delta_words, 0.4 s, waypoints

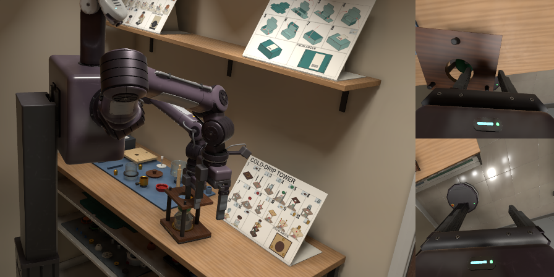R 62 581 1131, 0 100 0, 46 0 -89, 110. L 23 837 1637, 0 100 0, 50 0 -87, 62. Base. Camera 997, 3 33 94, 100 -10 0

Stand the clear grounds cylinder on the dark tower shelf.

R right 0 tipaway 0 L left 1 up 19 away 2 tipaway 0 B500500500
